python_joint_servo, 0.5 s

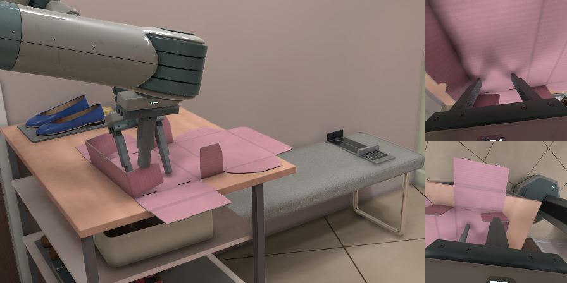R joints 75 17 -94 97 83 -78 -18, 527 21 832, -12 12 -98, -99 -13 11, 0. L joints 75 38 -108 102 80 -43 -19, 563 102 763, 5 -41 -91, 99 12 0, 87. Torso joints 730. Base. Camera 178 -1142 1331, 38 85 -36, 90 -42 -5
right.servo_j([1.303, 0.302, -1.634, 1.691, 1.442, -1.360, -0.307])
right.gripper.move(0.000)
left.servo_j([1.309, 0.669, -1.884, 1.774, 1.394, -0.745, -0.330])
left.gripper.move(0.087)
torso.move(0.730)
base.move(0.000, 0.000, 0.000)

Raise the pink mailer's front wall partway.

right.servo_j([1.351, 0.334, -1.619, 1.851, 1.364, -1.388, 0.130])
left.servo_j([1.293, 0.660, -1.891, 1.758, 1.374, -0.734, -0.324])
torso.move(0.729)
